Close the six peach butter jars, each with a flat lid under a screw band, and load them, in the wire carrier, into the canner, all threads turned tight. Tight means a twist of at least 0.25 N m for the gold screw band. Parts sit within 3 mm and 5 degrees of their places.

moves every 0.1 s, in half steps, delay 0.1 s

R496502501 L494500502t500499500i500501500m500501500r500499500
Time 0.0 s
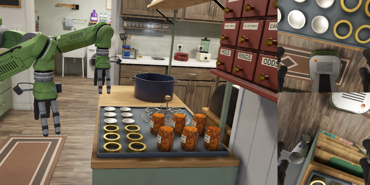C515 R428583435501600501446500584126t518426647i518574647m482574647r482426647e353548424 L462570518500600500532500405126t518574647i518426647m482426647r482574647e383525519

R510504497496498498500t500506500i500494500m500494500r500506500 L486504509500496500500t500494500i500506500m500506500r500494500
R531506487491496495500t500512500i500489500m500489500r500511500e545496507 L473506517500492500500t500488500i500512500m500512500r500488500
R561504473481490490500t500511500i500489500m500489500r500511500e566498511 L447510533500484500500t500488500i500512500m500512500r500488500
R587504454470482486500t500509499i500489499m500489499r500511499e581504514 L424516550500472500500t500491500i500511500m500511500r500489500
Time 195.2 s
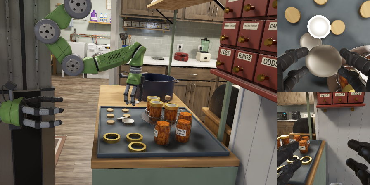C515 R445564416596500527527500404081t518451647i518548646m482548646r482451647e344540461 L506588534499600501547500588051t518534647i518467647m482466646r482534646e431543515

L580480418499534498500
L566488401499536498500
L553492391499534498500
L546490389497532497500
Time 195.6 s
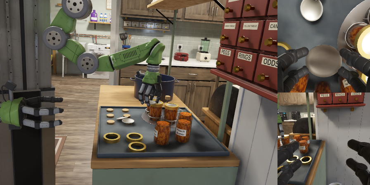C515 R445564416596500527527500404081t518451647i518548646m482548646r482451647e344540461 L523584515499600501568500574051t518534647i518467647m482466646r482534646e446540513

L539492403497528497500
L533494421499522498500
L524496447499514498500
L514496470499508498500
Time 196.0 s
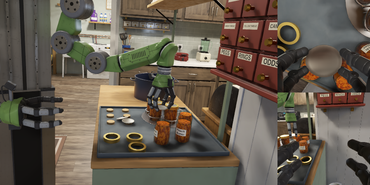C515 R444564416596500527527500404081t518451647i518548646m482548646r482451647e344540461 L533582495499600501580500559051t518534647i518467647m482466646r482534646e456538508

L503500487
L496500498499502498500
hold
hold
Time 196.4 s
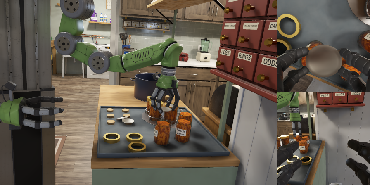C515 R445564416596500527527500404081t518451647i518548646m482548646r482451647e344540461 L535582492500600500582500557051t518534647i518467647m482466646r482534646e457538507

hold
hold
L496500501
hold
hold
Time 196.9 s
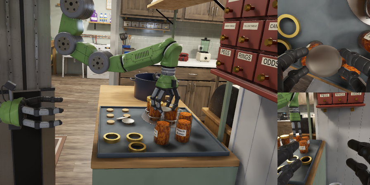C515 R444564416596500527527500404081t518451647i518548646m482548646r482451647e344540461 L535582493500600500582500557051t518534647i518467647m482466646r482534646e457538507

hold
B503498500
B511494500
B519489500
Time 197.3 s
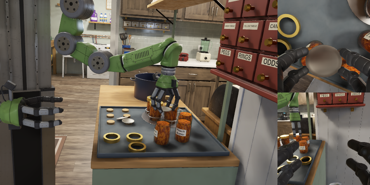C515 R444564415596500527527499404081t518451647i518548646m482548646r482451647e345540459 L535582491500600500582500557051t518534647i518467647m482466646r482534646e457538505

B518490501
B510495501
hold
hold
